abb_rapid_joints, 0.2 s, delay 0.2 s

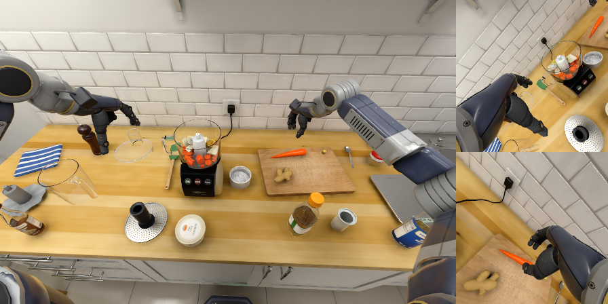R joints 39 80 -75 66 66 -64 15, 669 -234 205, 0 0 -100, 98 19 0, 40, tips 15 19 124, 24 75 125, 6 74 125, -10 40 66, -22 39 60. L joints 69 83 -54 104 80 -91 14, 474 300 336, 1 0 -100, -97 26 0, 96, tips 15 12 123, 23 -106 124, 6 -106 125, -10 -40 66, -21 -39 60. Torso joints 693. Base. Head 2 46. Camera 115 3 655, 69 2 -72, 4 -100 0
T_ROB_R: MoveAbsJ [38.9,80.4,-74.7,65.7,66.2,-63.8,14.7], vmax, fine, tool0;
T_ROB_R: g_MoveTo 40.1;
T_ROB_R: Set_thumb [14.8,19.4,123.9];
T_ROB_R: Set_index [23.8,74.6,125.2];
T_ROB_R: Set_middle [6.4,74.5,125.2];
T_ROB_R: Set_ring [-9.8,40.0,65.8];
T_ROB_R: Set_little [-21.7,38.7,59.7];
T_ROB_L: MoveAbsJ [68.6,82.9,-53.9,103.7,80.1,-90.8,14.4], vmax, fine, tool0;
T_ROB_L: g_MoveTo 96.0;
T_ROB_L: Set_thumb [15.1,12.3,123.0];
T_ROB_L: Set_index [23.2,-105.5,124.3];
T_ROB_L: Set_middle [6.2,-106.2,125.3];
T_ROB_L: Set_ring [-9.8,-40.0,66.2];
T_ROB_L: Set_little [-21.3,-38.9,60.0];
Set_torso [692.9];
Set_base [0.0,0.0,0.0];
Set_head [2.0,46.1];

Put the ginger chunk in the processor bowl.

T_ROB_R: MoveAbsJ [39.8,78.3,-77.3,52.2,60.0,-57.6,21.6], vmax, fine, tool0;
T_ROB_R: g_MoveTo 40.2;
T_ROB_R: Set_thumb [14.9,19.2,123.9];
T_ROB_R: Set_index [23.8,74.6,125.1];
T_ROB_R: Set_middle [6.3,74.5,125.2];
T_ROB_R: Set_little [-21.5,38.6,59.6];
T_ROB_L: MoveAbsJ [68.6,82.8,-54.0,103.8,80.0,-90.7,14.4], vmax, fine, tool0;
T_ROB_L: Set_thumb [15.0,12.0,123.1];
T_ROB_L: Set_index [22.6,-105.7,124.2];
T_ROB_L: Set_ring [-9.8,-40.1,66.0];
T_ROB_L: Set_little [-20.8,-38.7,59.8];
Set_base [-0.1,0.1,0.0];
Set_head [2.1,46.1];
